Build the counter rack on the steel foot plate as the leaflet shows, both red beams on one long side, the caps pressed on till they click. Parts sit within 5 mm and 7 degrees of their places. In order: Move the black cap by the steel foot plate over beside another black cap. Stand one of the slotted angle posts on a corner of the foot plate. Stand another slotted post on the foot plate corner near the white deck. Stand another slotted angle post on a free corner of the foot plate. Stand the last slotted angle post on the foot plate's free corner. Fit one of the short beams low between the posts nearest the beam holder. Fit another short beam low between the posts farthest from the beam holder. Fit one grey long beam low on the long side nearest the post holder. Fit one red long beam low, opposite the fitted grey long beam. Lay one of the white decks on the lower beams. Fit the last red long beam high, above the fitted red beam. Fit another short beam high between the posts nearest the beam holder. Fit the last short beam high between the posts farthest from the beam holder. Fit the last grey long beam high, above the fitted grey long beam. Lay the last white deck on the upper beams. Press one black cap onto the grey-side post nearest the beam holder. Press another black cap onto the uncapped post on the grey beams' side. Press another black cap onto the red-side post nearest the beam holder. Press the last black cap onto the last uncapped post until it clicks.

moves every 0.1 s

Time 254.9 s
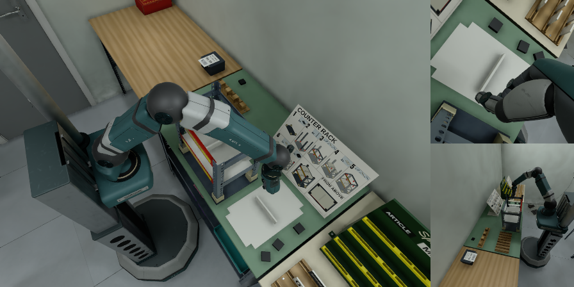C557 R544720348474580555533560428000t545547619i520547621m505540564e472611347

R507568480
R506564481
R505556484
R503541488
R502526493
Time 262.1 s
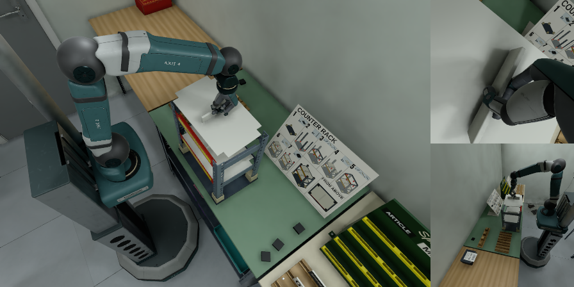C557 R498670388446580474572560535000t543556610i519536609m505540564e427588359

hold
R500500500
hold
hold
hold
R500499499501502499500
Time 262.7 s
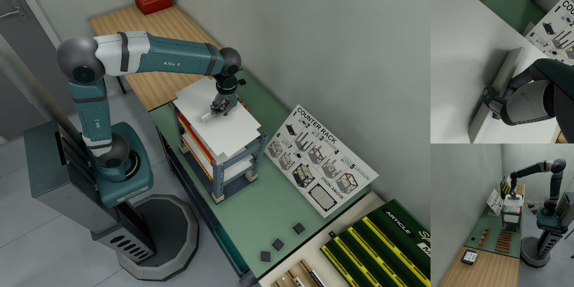C557 R498671388446580474572560534000t543556610i519536609m505540564e427588359

R500499499501504498500
R500501499502506496500
R500504500502507496500
R500511500501505497500
R501517500
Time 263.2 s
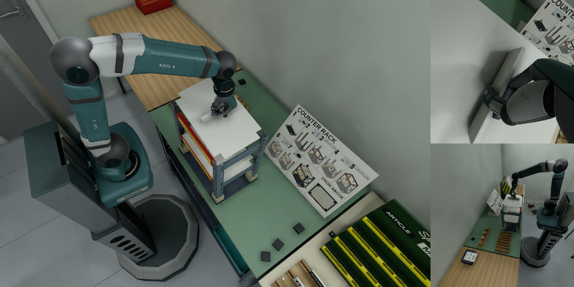C557 R498673388448583481578556529000t543556610i519536609m505540564e424588358

R501520500
R501517500
R499512497
R499507495
R499506497500500501500
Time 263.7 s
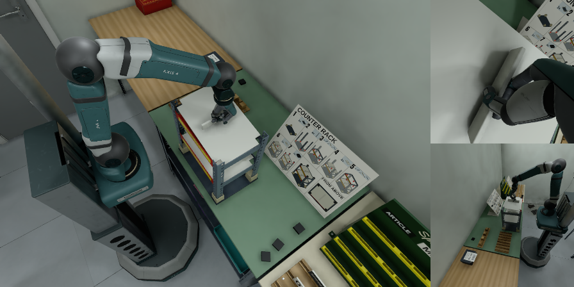C557 R498681387448583481578555528000t543556610i519536609m505540564e426588358

R499507500500500502500
R500509502499500503500
R500510503499499503500
R500511503499499503500
R500509503499500503500
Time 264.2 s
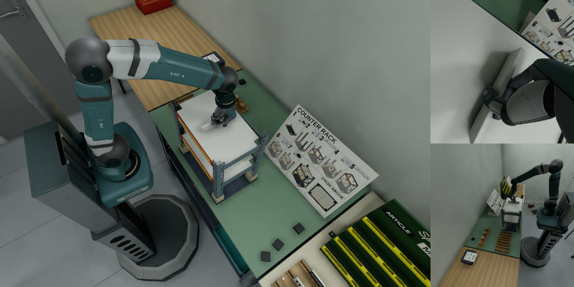C557 R498686388444580479575560528000t543555611i519536608m505540564e431589360

R501507503
R502503502
R501501501
hold
hold
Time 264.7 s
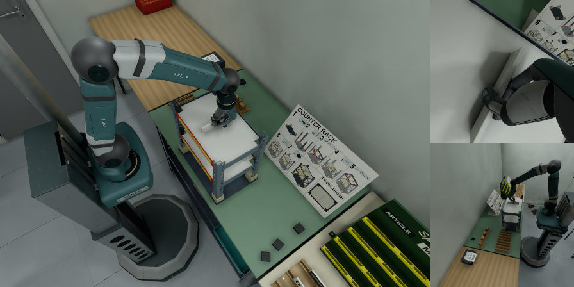C557 R498688389443579479574561527000t543555611i519535608m505540564e433589361

hold
Rt508495501i500501500
Rt514492501i500501500
Rt510487506i501501501
Rt509491504
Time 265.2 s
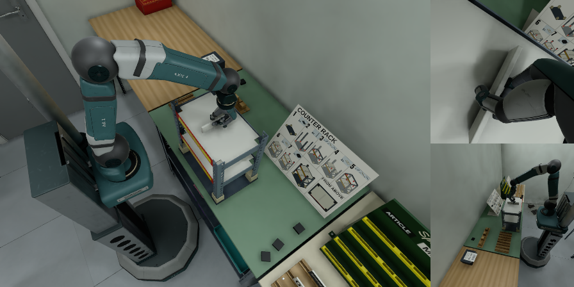C557 R498688389443579479574561527000t554548613i519536608m505540564e433589361

Rt510502497
Rt507507495
Rt502506497
Rt497503501i500500501
Rt496501502
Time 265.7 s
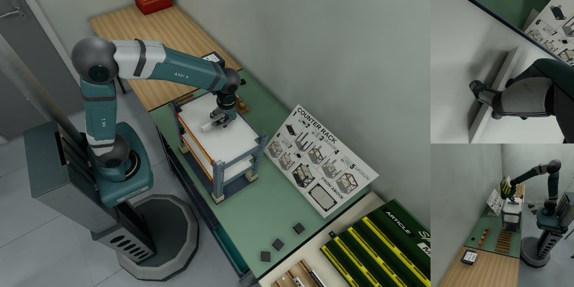C557 R498688389443579479574561527000t561550612i520536609m505540564e433589361

hold
Rt498500501
hold
hold
R500496500
R500490500
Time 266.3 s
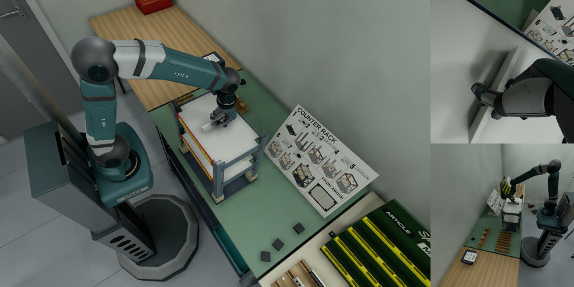C557 R498687389443579479574561527000t557550614i520536610m505540564e433589361

R500480500
R500472500
R500467500
R500468499
R500475499
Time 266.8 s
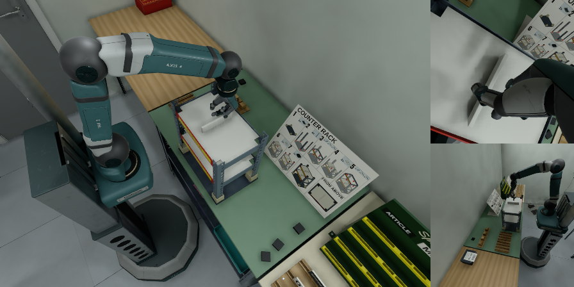C557 R498672389443579479574561528000t557550614i520536610m505540564e428588359

R500484500
hold
hold
R500500500
hold
Rt491492505i500516511m501503510
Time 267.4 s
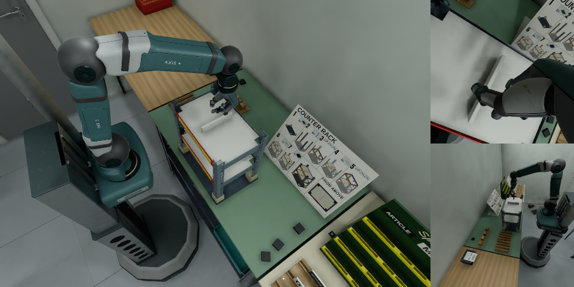C557 R498669389443579479574561527000t557550614i520536610m505540564e427588359

Rt463467511i498539515
Rt468459511i497548514
Rt472453505i495552504
Rt487466499i497535499
Rt491479497
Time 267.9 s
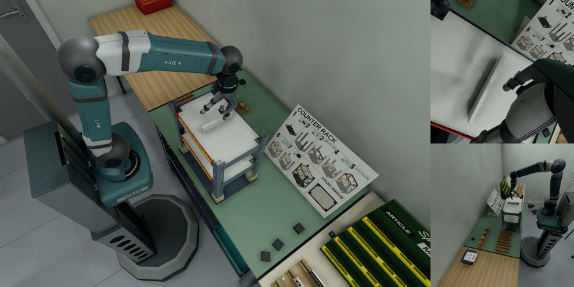C557 R498669389443579479574561527062t519496625i516603625m506543574e427588359

Rt495489497i500506498
hold
hold
hold
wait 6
R504500495500501500500t500514501i500493500
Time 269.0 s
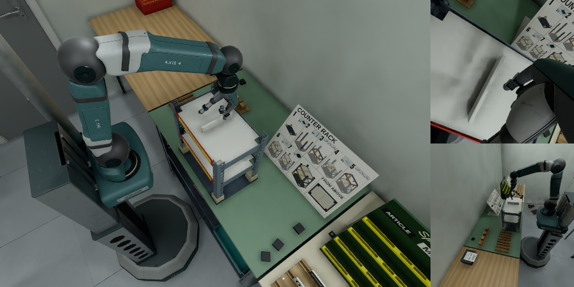C557 R498669389443579479574561527069t515488623i516601625m506543574e427588359

R510502489501504498500t500518501i500489500
R519504479501508496500t500516501
R526506471502511494500t500514500i500490499
R535509461502515491500t499507500i499489500
R541512455502517489500t499506500i499494500
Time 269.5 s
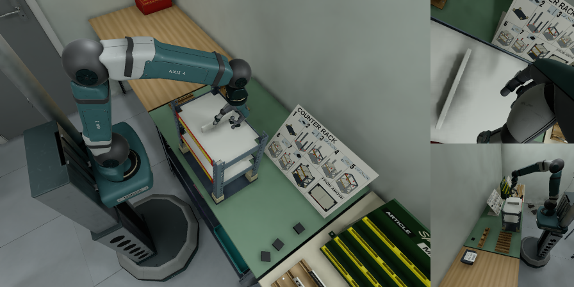C557 R509672378447584490583554516039t515510624i515585625m506543574e430589357

R544517452502519489500t500500501i500499500
R544522452502520488500t500505500i500496500
R543528454502519487500t500502500i500497500
R541534457502519487500t500503500i500495500
R538540461502519487500t500499500i500500501
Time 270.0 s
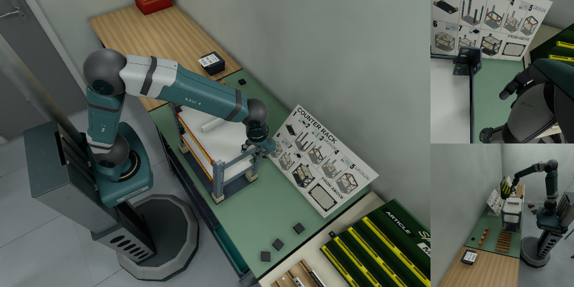C557 R533685356465593509592536487033t515514624i515580625m506543574e442592353

R536545463503519487500t500499500i500501500
R534548466504520487500
R533551469504519486500
R533553470505519486500
R532552471505519486500
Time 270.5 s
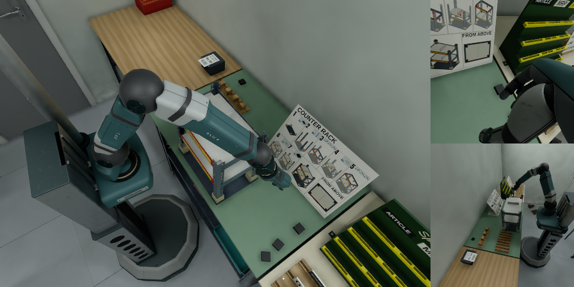C557 R553710340492597524588518457034t515513624i515580625m506543574e460601347

R532552472506518485500
R533552472506518485500
R534553472507517485500
R534553472507517485500
R533552472508516484500
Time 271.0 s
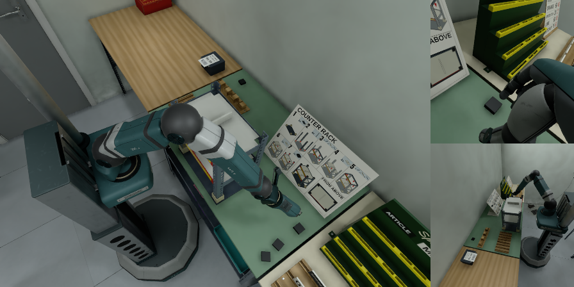C557 R572737327524591533574505432034t515513624i515581625m506543574e480621339

R532551473508515484500
R528545476507513486500
R523537480506511488500
R516526486505508491500
R509516492503505494500
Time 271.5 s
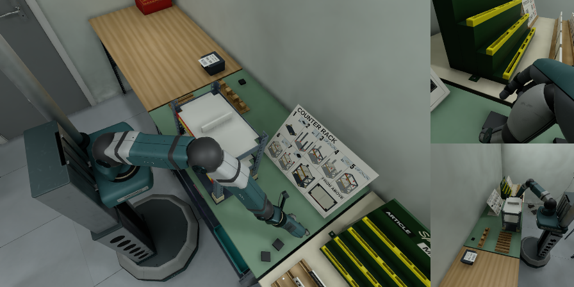C557 R586757317550579536558501419034t515513624i515581625m506543574e492646333

R504507496
R502502498
hold
hold
R499503500
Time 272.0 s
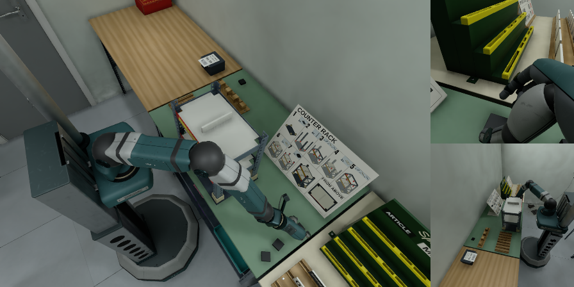C557 R588759316552577536557500418034t515513624i515581625m506543574e492649332

R499507500
R500512500
R501515500
R500516500
R499515500
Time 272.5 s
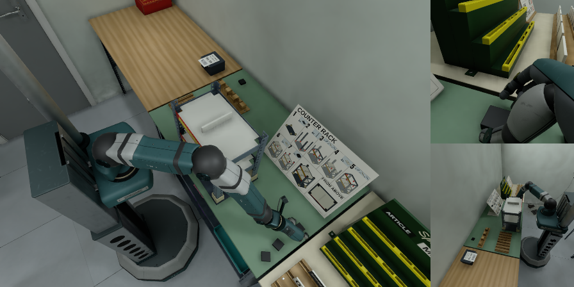C557 R588765316552577536557500418034t515513624i515581625m506543574e494654332

R499512499
R500508499
R500504500
hold
hold
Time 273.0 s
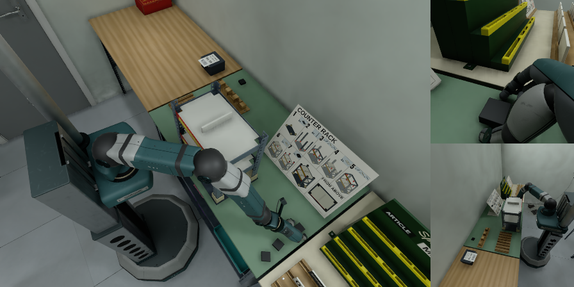C557 R588769316552577536557500418034t515513624i515581625m506543574e494657332

hold
Rt500512500i500488500
hold
Rt500512500i500489500
Rt500504499i501496499
Rt500507498i501492498m500500497
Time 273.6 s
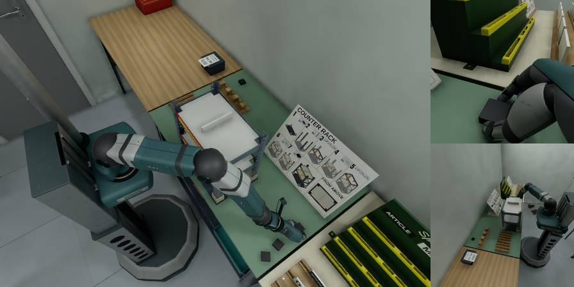C557 R588769316552577536557500418019t516523625i515571626m506543574e494657332

Rt500504499i501495499
Rt500505499i500495499m500500497
Rm500500497
Rm500500497
Rm500500497
R500500500
R500500500499499501500t500503500i501496500m500501498
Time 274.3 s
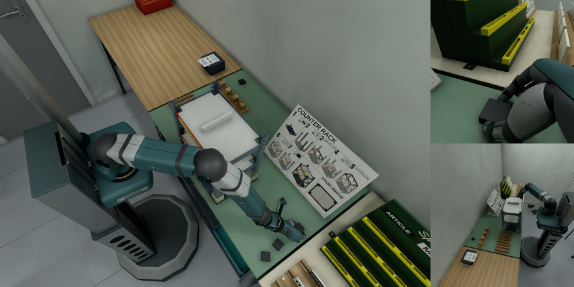C557 R588769316552577536557500418019t516523624i515570625m507543568e494657332

R500500500498498503500i501497500
R501500501496495506500m500501500
R502500501493491510500m500500501
R502500502489487513500
R503500502487483514500
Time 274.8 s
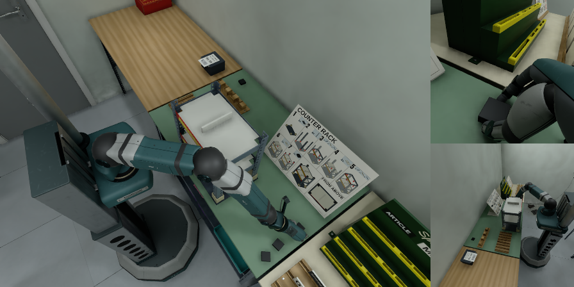C557 R588769316537587533566500425019t517523624i516570626m507544567e494656332

R503500502485481514500t498502499i500497499m500499501
R503501502485479513500
R503501502485478512500i500498500m500500502
R502501502486479509500t497501500i500498500
R501501502488483506500
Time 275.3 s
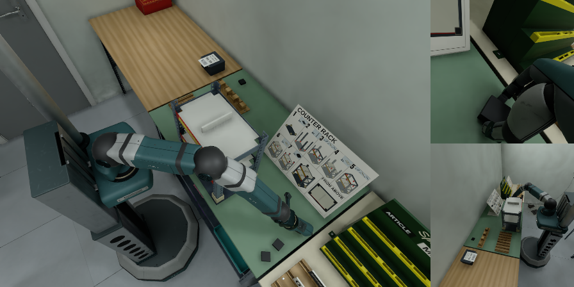C557 R588769316508598515589500455020t516522624i515570625m507544569e495657333

R501501501492488504500t499501500m500500501
R501501501495493502500
R500501501498497501500m500500501
Rt500502500i500499500
hold
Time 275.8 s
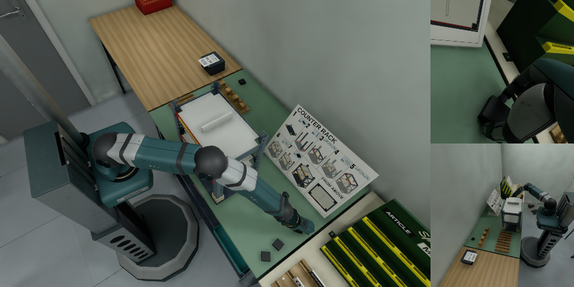C557 R588769316503600508594500466020t515522624i515570625m507544570e495657334

hold
R500494500t501506499i501494499
R500487500t501512498i501488497m500500499
R500479502t501515497i502484496m500500497
R499474505500500500500t501509498i501491498
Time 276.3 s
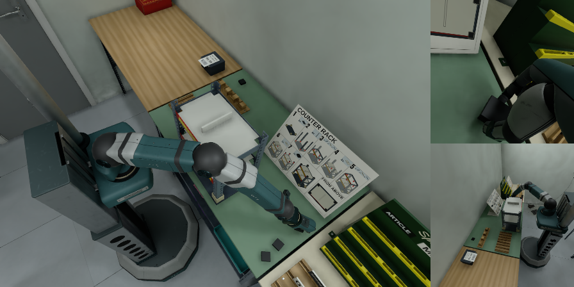C557 R588763317503600508594500466018t515523624i515569625m507544568e494653334

R498470515500498501500t501507499i501493499m500500497
R496468526501496502500m500500497
R493464538501495502500m500500497
R491459546501493503500t500508498i501492498m500500497
R490457550501492503500m500501498
